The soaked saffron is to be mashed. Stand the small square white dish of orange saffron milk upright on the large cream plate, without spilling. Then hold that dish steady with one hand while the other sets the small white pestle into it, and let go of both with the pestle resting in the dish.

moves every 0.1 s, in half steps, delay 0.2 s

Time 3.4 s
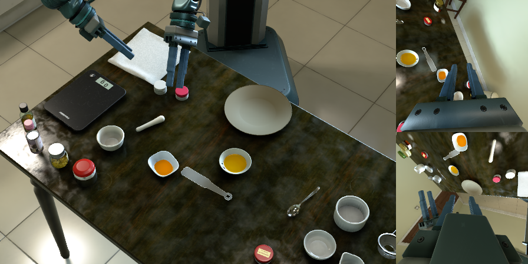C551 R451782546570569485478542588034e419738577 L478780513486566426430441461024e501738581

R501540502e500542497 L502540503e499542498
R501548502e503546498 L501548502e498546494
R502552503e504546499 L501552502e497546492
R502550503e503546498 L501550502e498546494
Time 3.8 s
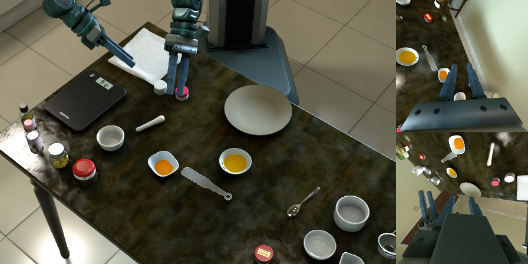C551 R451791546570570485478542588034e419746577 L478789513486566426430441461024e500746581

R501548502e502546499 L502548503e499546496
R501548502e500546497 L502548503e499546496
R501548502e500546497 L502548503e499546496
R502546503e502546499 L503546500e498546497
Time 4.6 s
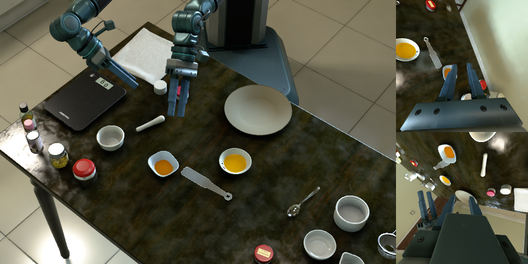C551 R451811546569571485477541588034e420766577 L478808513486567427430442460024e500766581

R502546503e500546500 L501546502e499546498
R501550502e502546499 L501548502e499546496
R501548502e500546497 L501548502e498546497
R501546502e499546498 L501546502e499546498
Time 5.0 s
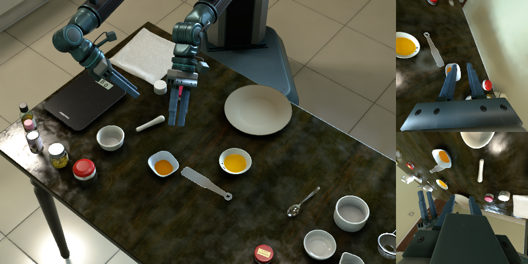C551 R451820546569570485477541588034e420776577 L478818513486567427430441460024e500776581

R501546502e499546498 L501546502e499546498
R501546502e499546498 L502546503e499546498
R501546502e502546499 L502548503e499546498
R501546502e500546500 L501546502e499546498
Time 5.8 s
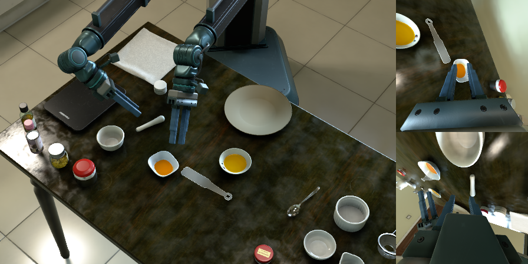C551 R451841546569571485477541588034e419796577 L478838513486567427430442460024e500796581

R501520502e496528498 L501518502e500528503
R501506502e499514498 L501506502e500514500
hold
hold
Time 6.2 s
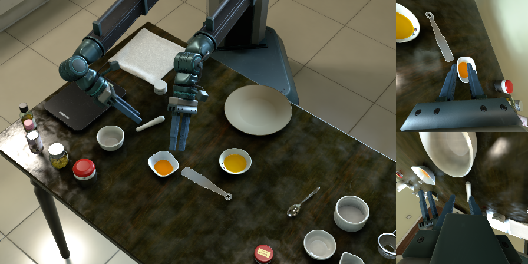C551 R451848546570569485478542588034e419804577 L478846513486566426430441461024e500804581

R508506504509494506500 L501504502507502503500
R513518505520488511500 L501514502512502504500
R518520505525484514500 L500518500515504504500
R513518505523484516500 L496516501515504507500
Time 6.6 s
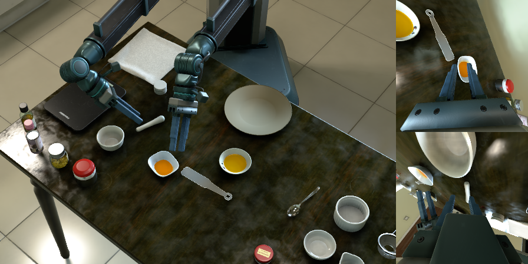C551 R452850546569572490474537589034e420804576 L478847513485568428430441459024e501804581

R513514505523484516500 L497514502515506507500
R511512505524486517500 L495514503516506506500
R503512500518488519500 L493514500516504501500
R493514497512488521500 L492514496513500498500
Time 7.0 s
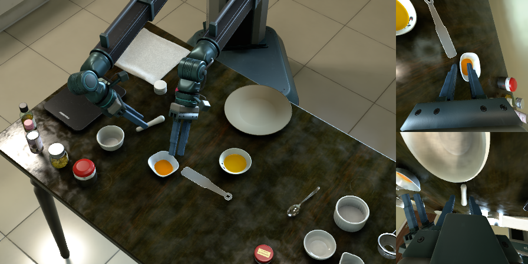C551 R454854547561578511461518590034e426805564 L477852513479574436431443456024e502805576

R490512497507490520500 L492512496512500496500
R492510496505492518500 L496510498512500496500
R494504499505494514500 L499506498508500497500
R497500500503496508500 L499502498504500499500
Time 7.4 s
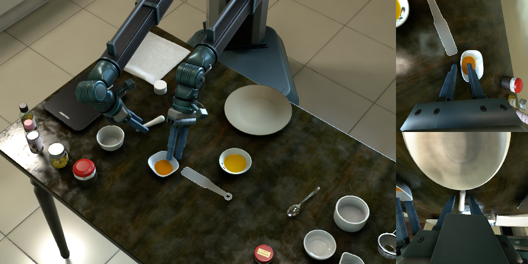C551 R453858546549585522453504588034e432805556 L475856512480580444430448451024e501805570

R498498501501498504500
hold
L501496502500500500500
R501494502500500500466 L501496502500500500476
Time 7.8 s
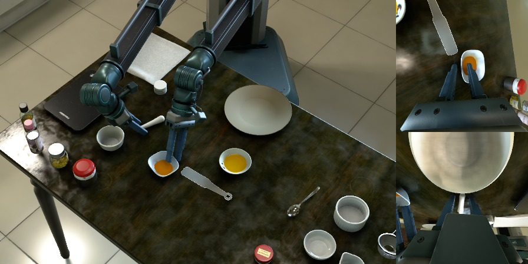C551 R452859546543587525450500587034e434805553 L475857512481582447429451449024e500805567

hold
hold
hold
hold
hold
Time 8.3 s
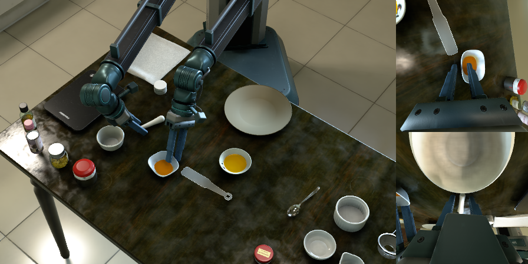C551 R452859546543587525450500587034e434805553 L475857512481583447429451449024e500805567

hold
hold
hold
hold
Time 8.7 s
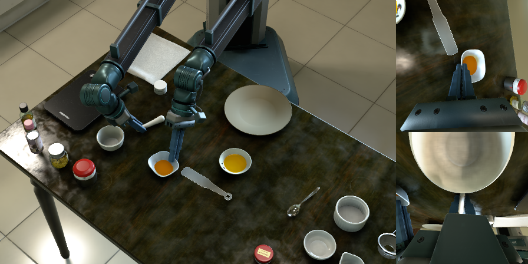C551 R452859546543587525450500587013e434805553 L475857512481583447429451449002e500805567

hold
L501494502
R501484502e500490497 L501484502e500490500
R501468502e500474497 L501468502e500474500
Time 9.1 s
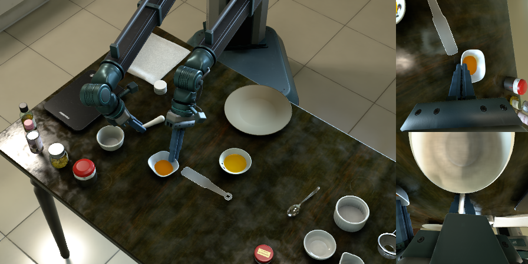C551 R452859546543587525450500587013e434805553 L475857512481583447429451449002e500805567

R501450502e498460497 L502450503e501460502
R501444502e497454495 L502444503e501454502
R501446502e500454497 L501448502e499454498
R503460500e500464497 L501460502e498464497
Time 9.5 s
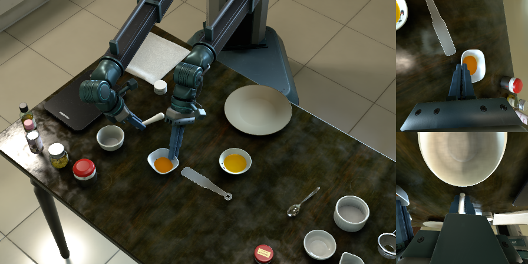C551 R452856546543587525450500587013e434800553 L475853512481583447429451449002e500800567

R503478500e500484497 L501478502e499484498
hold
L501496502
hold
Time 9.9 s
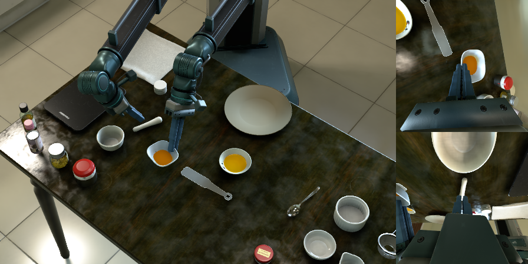C551 R452847545543587525450500587000e434792553 L475845512481583447429451449002e500792567

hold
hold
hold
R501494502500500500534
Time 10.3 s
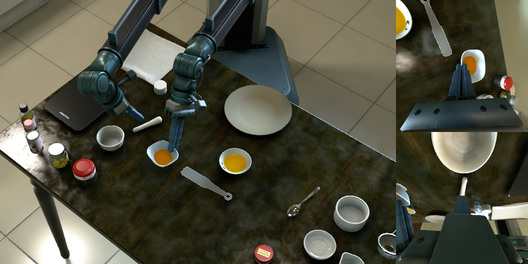C551 R452847545543587525450500587000e434793553 L475845512481583447429451449002e500793568

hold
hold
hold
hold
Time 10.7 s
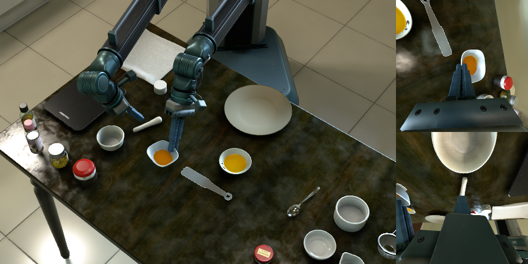C551 R452847545543587525450500587000e434793553 L475845512481583447429451449002e500793568

hold
hold
hold
hold
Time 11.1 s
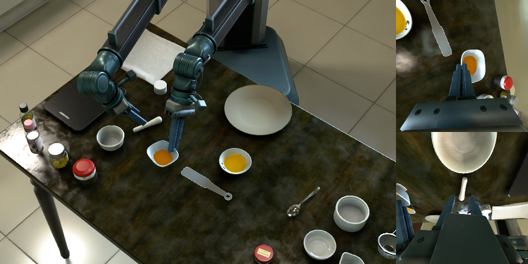C551 R452847545543587525450500587034e434793553 L475845512481583447429451449002e500793568

R497496502496502501500
R493500500491504501500
R490500500487506502500
R490500500488506501500
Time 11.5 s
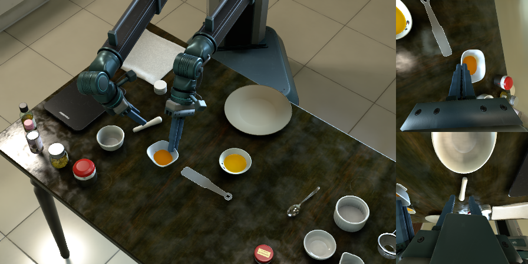C551 R452848545543587524451501587034e434793554 L475845512481583447429451449002e500793568

R493496500491504501500
hold
hold
hold
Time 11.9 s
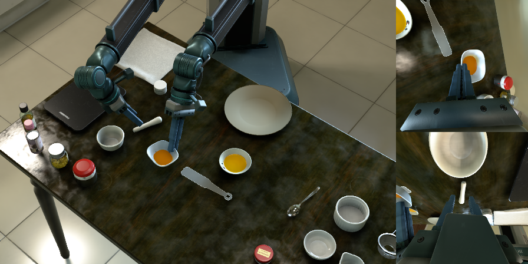C551 R450849545544588516454507589034e432793558 L475845512481583447429451449002e500793568

R502498503 L501498502
R502512503e500518497 L501512502e499518498
R501530502e500534497 L501530502e499534498
R500542500e500544497 L501542502e500544497
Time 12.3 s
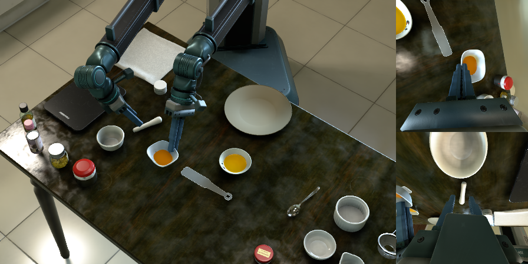C551 R450849545544589515454507589034e432793558 L475845512481583447429451449002e500793567

R501540502e499546496 L501542502e499546498
R502530503e500536497 L501530502e499536498
R501512502e500518497 L501512502e499518498
R501498502500500500500
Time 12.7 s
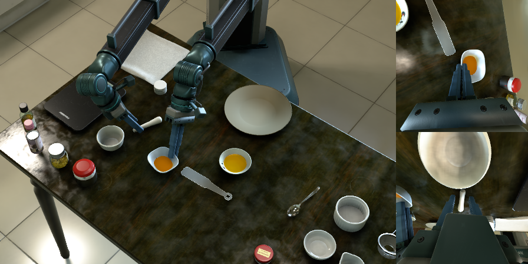C551 R450856545543589515454507589034e432801558 L475852512481583447429451449002e500801567

hold
R501496502
hold
R501496502
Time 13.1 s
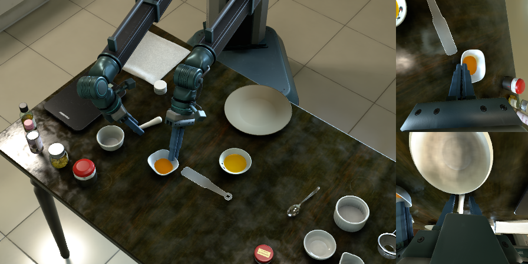C551 R450859545543589515454507589034e432803559 L474855512481583447429451449002e499803567

hold
hold
R501496502507500503500
R503496500513500505466
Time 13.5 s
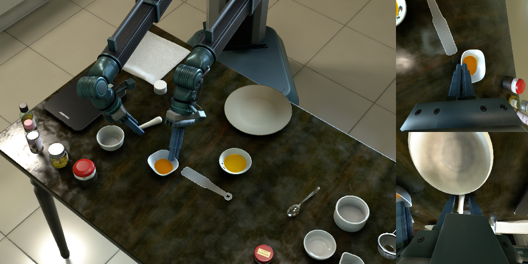C551 R450859545544589515454507589034e432803558 L474856512481583447429451449002e499803567

R502496499511500505500
hold
hold
hold
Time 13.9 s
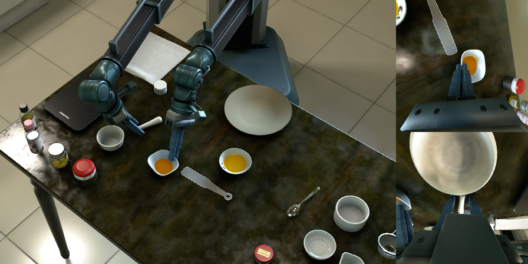C551 R450860545541589520454501589034e433803555 L475856512481583447429451449002e499803567

hold
hold
hold
R501490502 L501490502
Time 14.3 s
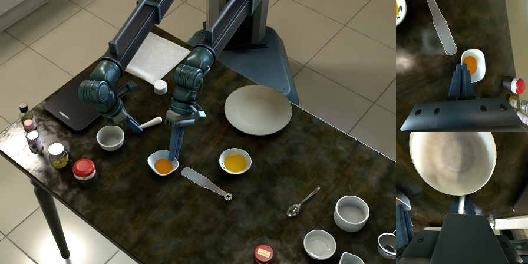C551 R450860545541589521454500589013e433803555 L474856512481583447429451449002e499803567

R501476502e500482497 L501476502e499482498
R501460502e500466497 L501460502e499466498
R501448502e499458496 L501448502e500458500
R501448502e500454497 L501448502e499454498
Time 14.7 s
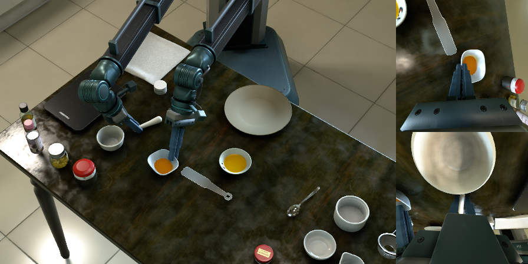C551 R450858545541589521454500589013e433802555 L474854512481583447429451449002e499802567

R501458502e500464497 L501458502e499464498
R501476502e502482499 L501476502e499482498
hold
hold
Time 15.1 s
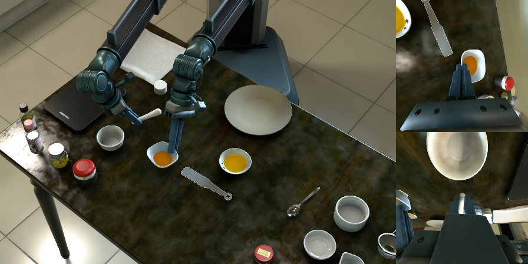C551 R450849545541589521454500589013e433793555 L474845512481583447429451449002e499793567

hold
hold
R497492510499502498500 L512494506
R489490520497506495500 L521494509
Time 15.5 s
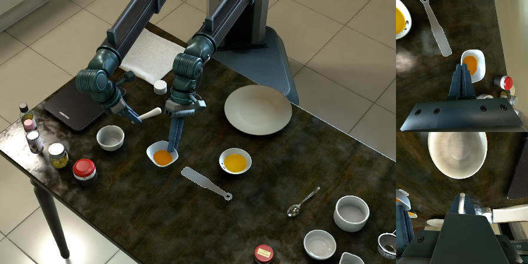C551 R450849545541589521454500589013e433793555 L474845512481583447429451449002e499793567

R481488528496510491500 L530494515
R477486533495512489500 L535494519
R473484538492514489500 L546494524500502500500
R473482541490516485500 L556494527
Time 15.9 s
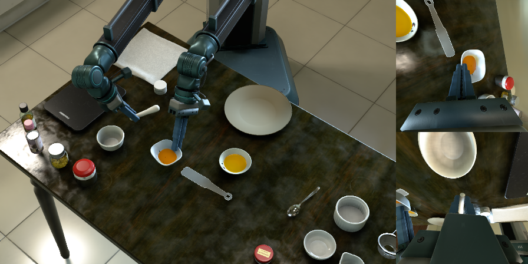C551 R448848548545588518457503590013e429793560 L478845513481582447429451449002e503793569

R473480541487518485500 L560496529
R475480537485518486500 L559496532
R481480533482518488500 L557496533
R488480528480518489500 L560496533500502497500
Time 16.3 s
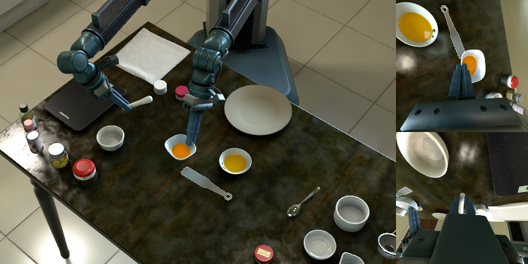C551 R442845556555584506469514594013e419793574 L489845518480582447429451450002e513793574

R497480520480516492500 L559496535
R504480512480514492500 L557496536
R512480506479512495500 L555496537
R520480501478510496500 L555496537500502500500
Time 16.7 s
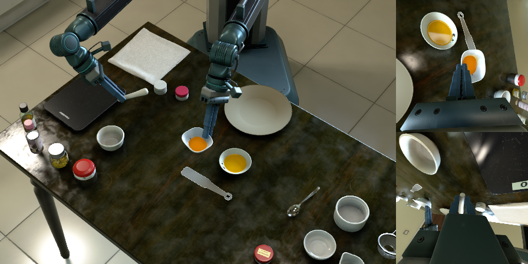C551 R439842561561579488483528594013e414793590 L501845525481583447428452450002e524793581

R531480495477508499500 L554496538
R540482491477506502500 L554496538
R551482486475504503500 L552496539
R562482483476502504500 L553496541500502500500
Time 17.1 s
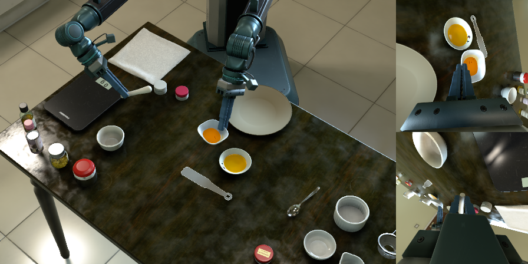C551 R442839561561574471490543590013e418793600 L512845532480583448427452451002e534793589

R574482480477500506500 L552496542
R584484480477498506500 L549496541
R594484480479494508500 L547496543
R604484481477492509500 L547498543502502499500
